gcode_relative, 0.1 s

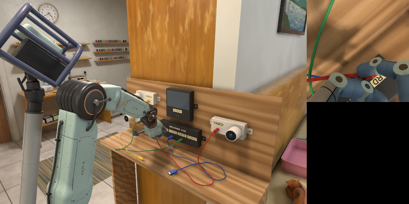R 524 140 934, 58 28 -76, 68 35 64, 15, tips 0 29 101, 9 2 131, -8 1 131. Base. Camera -190 -503 1393, 71 66 -27, 68 -74 -3

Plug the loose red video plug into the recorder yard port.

G91 G1 X2.7 Y5.7 Z-2.7 A0.2 B0.0 C-3.4 S0.0
